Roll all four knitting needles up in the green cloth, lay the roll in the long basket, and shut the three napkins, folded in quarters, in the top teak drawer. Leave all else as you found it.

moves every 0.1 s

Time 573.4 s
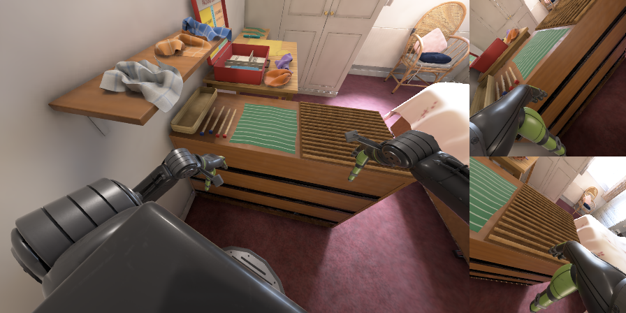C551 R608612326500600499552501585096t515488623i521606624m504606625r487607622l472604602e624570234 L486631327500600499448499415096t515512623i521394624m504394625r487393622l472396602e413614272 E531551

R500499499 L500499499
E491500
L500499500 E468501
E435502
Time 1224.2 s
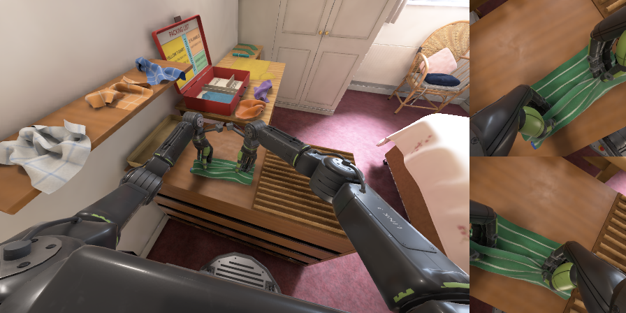C550 R502646351461573444524567571000t515542623i521556625m504557625r488558621l473554609e558579297 L467647357496571430477431432002t515467624i522446627m504454626r487453622l473451609e432601306 E512550

Lt500497500i500504499
Lt501492498i499506498m500502499
R501500498 L501499501499500500500t501487497i499507497m500502498
R501502498499500500500 L502500503498500500500
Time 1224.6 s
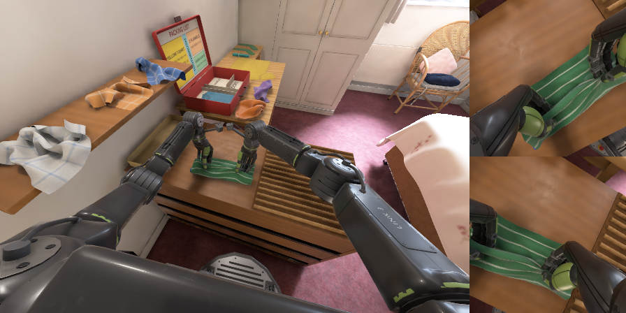C550 R502646351461573444524567571000t515542623i521556625m504557625r488558621l473554609e559579297 L468648358496570429477430432000t515466625i521447626m504455625r487453622l472451609e433601306 E512550

R501503499 L503501505498500501500
R500503499498500501500 L502501505498500501500
R500504498 L503501506497500501500
R500505497 L503501506
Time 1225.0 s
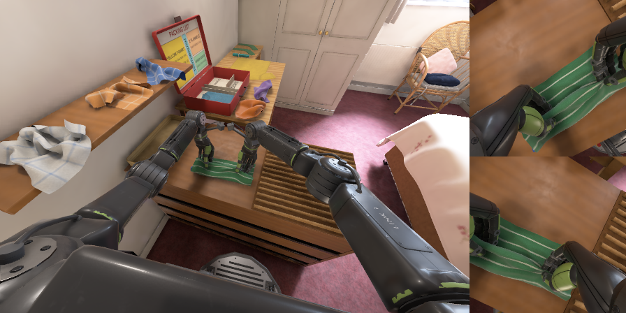C550 R503647351461572442523568569000t515541623i521555624m504555624r488558621l473554609e556579298 L468649360495567426478427435000t515465625i521448626m504454624r487453622l472450610e437598310 E512550

R500505497499500501500 L503499505499500501500
R499505496 L502499503499500501500
hold
R500504496r500501500
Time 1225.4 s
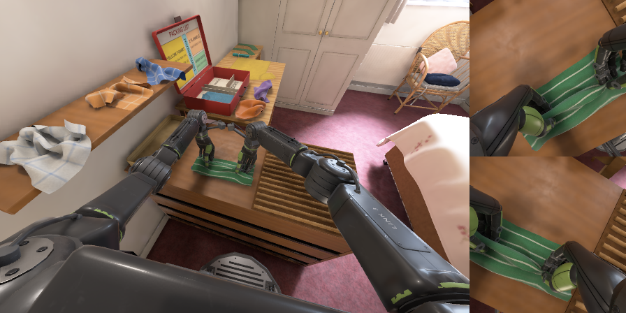C550 R502648351460571442523569569000t514540623i521553624m504554623r488558621l473554609e556580297 L468649362495566425479426436000t515465624i521448626m504454625r487453622l471450610e440595312 E512550

hold
hold
hold
hold
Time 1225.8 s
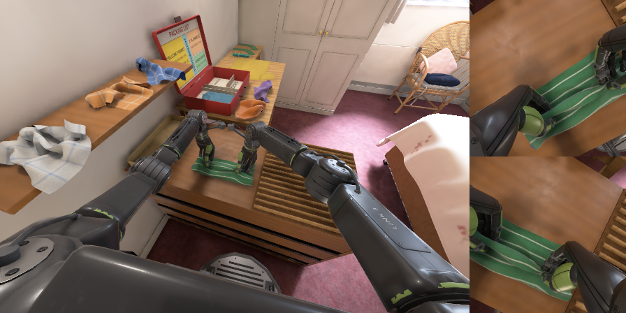C550 R503648351460571442523569569000t514540623i521552624m504554624r488559621l473554609e556580297 L469649362495566425479426436000t515464624i521448626m504454625r487453622l472450610e440595312 E512550

R500502496t501501500i500503501m500504501r500501501l499503500 L501497498t500495498i499502499m500497500r500496500l498496501
R499501495t501496501i500506502m500505502r500502501l500506500 L500496497t500500499i499496500m500490501r500493499l500491500
R499499495t501491501i500508501m500508502r500504500l499509500 L499496497t500502500i500494500m500488501r500490500l500487500
R500497496t500491501m499506501l500507500 L499497497t500507501i500490500m500487501r500488500l501491499
